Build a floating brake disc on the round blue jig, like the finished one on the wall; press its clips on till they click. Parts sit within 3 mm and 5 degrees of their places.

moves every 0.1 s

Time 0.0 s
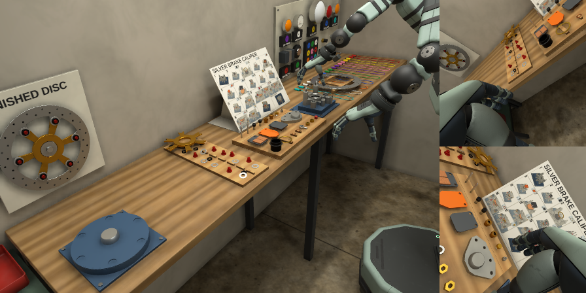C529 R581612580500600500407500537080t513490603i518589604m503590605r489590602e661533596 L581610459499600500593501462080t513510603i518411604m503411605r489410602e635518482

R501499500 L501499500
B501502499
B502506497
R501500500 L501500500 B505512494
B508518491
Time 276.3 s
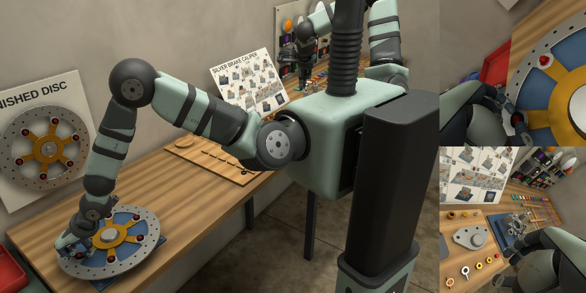C529 R565605556500600500531500595023t513521604i520558605m505557605r491534555e606523505 L392651400500600499600500492008t516476591i516448592m506462552r492463546e451542400

Lt500490495i501509495
hold
Lt500494498i501505498
L501499500t500499500i501501500
Lt500501500i501500500
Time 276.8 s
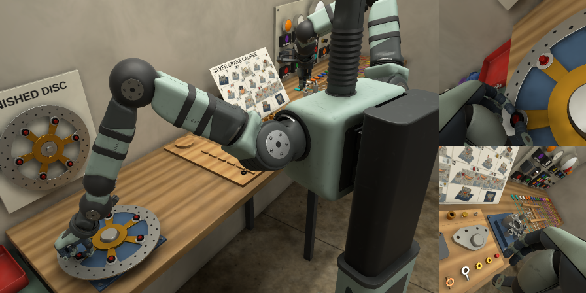C529 R565605556500600500531500595023t513521604i520558605m505557605r491534555e606523505 L392651400500600499600500493008t516475591i515448592m506462552r492463546e451542400

Li500499500
Lt500502500i500499500
Lt500502500i500498500
Lt499505500i499495500
Lt499507500i499492499m500501504r500501504
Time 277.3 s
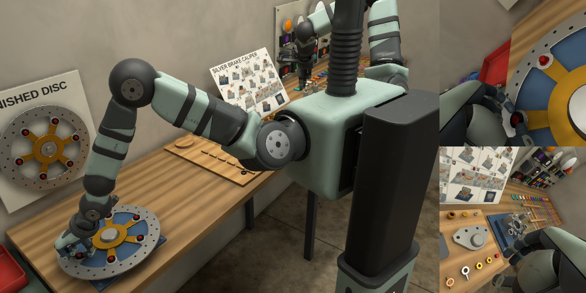C529 R565605556500600500531500595023t513521604i520558605m505557605r491534555e606523505 L392651400500600499600500493011t516478591i516446592m506462552r492463546e451542400

Lt499504500m500502506r500503505
Lt499502500i499496500m500501507r500502506
Lm500500506r500501505
Lr500500504
L502495502
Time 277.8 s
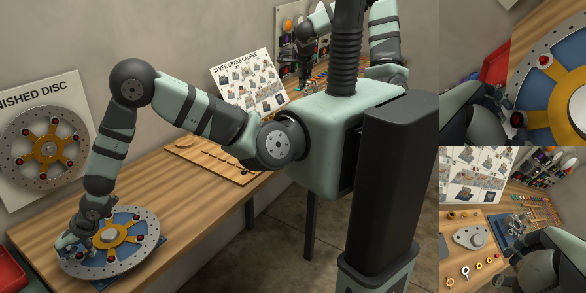C529 R565605556500600500531500595023t513521604i520558605m505557605r491534555e606523505 L392651400500600499600500493019t514483591i514438592m506463561r492466554e451542400

L503488506501501500500m500500501
L506485517500503500500
L511489535500505500500
L515495544500506500500
L514498538500505500500
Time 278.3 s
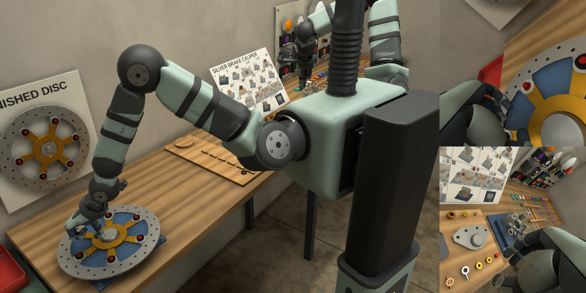C529 R565605556500600500531500595023t513521604i520558605m505557605r491534555e606523505 L396646414500600500599500486020t514483591i514438592m506463562r492466555e454537407

L512499530500504500500
L511499526500504500500
L512500526500504500500
L513499526500504500500
L514499526500504500500
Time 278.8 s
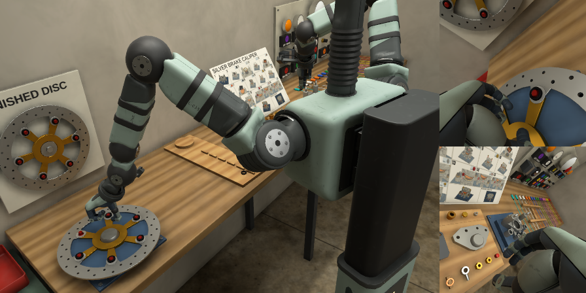C529 R565605556500600500531500595023t513521604i520558605m505557605r491534555e606523505 L403646429500600500598500479020t514483591i514438592m506463562r492466555e457535415

L514499525500504500500
L517499529501504500500
L523499537501506500500
L529500543500508500500
L533500543500508500500
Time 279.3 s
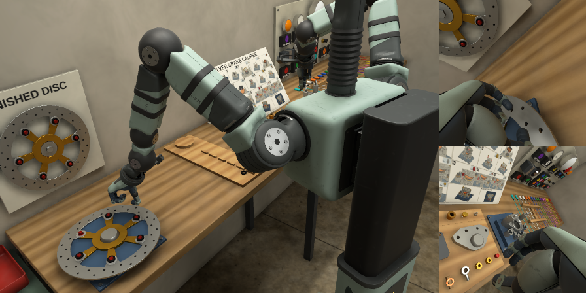C529 R565605556500600500531500595023t513521604i520558605m505557605r491534555e606523505 L414646448500600500595500468020t514483591i514438592m506463562r492466555e461533427

L535499541500508500500
L537499538500508500500
L539499535500507500500
L540499533500507500500
L542500531500508500500
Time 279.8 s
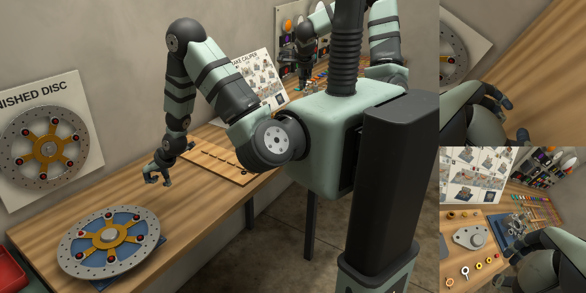C529 R565605556500600500531500595023t513521604i520558605m505557605r491534555e606523505 L435646469500600500589500455020t514483591i514438592m506463562r492466555e474532443

L544500529500508500500
L545499527500508500500
L548499524500508500500
L545499520501507499500
L535500514501505499500e522500510
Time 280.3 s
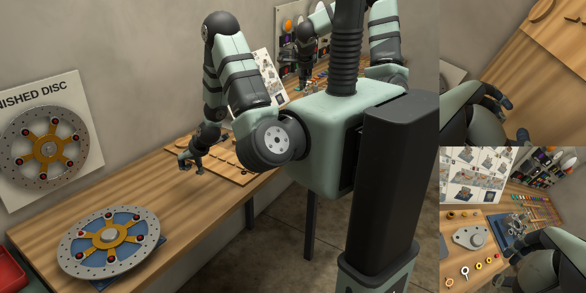C529 R565605556500600500531500595023t513521604i520558605m505557605r491534555e606523505 L461646483500600500582500442020t514483591i514438592m506463562r492466555e494531455

L528500510500504500500e509501504
L526500508500504500500e499501501
L526499508500504500500e500501502
L527500507500504500500e502502504
L529500506500504500500e505503505
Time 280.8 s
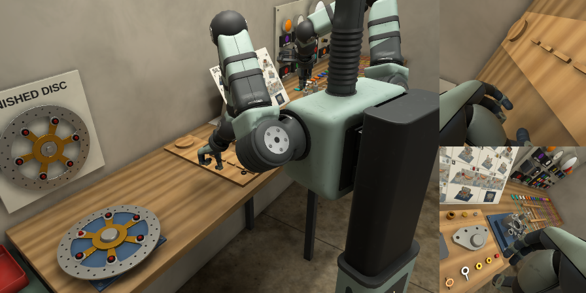C529 R565605556500600500531500595023t513521604i520558605m505557605r491534555e606523505 L477646488500600500577500436020t514483591i514438592m506463562r492466555e497532457

L529499506500504500500e505504505
L533500507500504500500e502507507
L541503507500505500500e503512512
L541505506501506500500e504516516
L531509504501505499500e502518516
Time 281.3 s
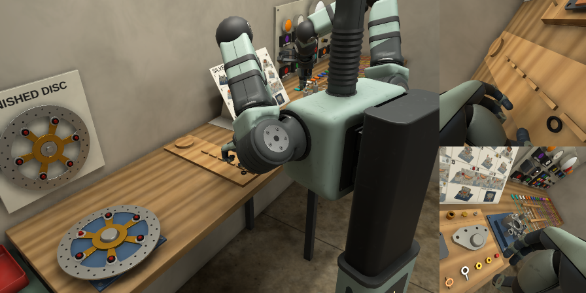C529 R565605556500600500531500595023t513521604i520558605m505557605r491534555e606523505 L497647491499600500571500429020t514483591i514438592m506463562r492466555e500537462

L518510502e499516513
L507505500e498509506
Le499503501
hold
hold
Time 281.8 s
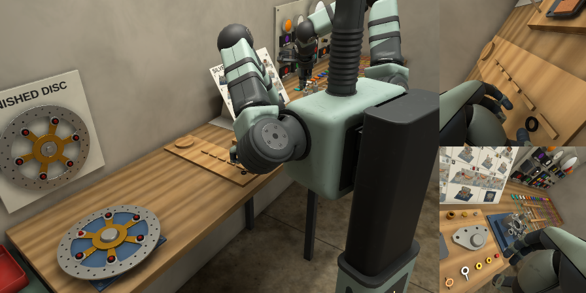C529 R565605556500600500531500595023t513521604i520558605m505557605r491534555e606523505 L502650492500600500570500428020t514483591i514438592m506463562r492466555e500541465

hold
hold
L498500498
hold
hold
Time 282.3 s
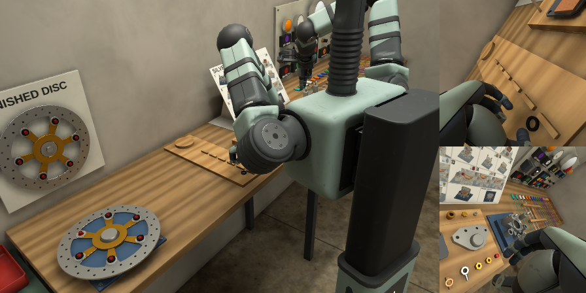C529 R565605556500600500531500595023t513521604i520558605m505557605r491534555e606523505 L501650492500600500569500428020t514483591i514438592m506463562r492466555e500541465

hold
L501505499e498508505
L503510500e496514509
L503512500e495517510
L501512499e495517509
